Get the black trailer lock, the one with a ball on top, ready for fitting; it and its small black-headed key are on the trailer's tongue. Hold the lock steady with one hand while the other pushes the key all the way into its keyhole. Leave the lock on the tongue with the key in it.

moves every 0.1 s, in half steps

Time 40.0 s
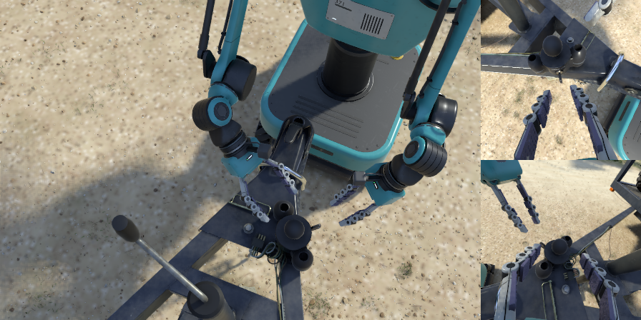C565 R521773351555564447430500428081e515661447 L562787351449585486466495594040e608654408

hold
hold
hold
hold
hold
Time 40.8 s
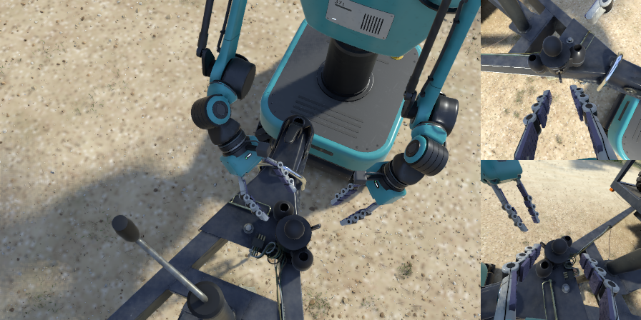C565 R521773352555564447430500428081e515661448 L562786351449585486466495594040e608653408

hold
L500496500
done
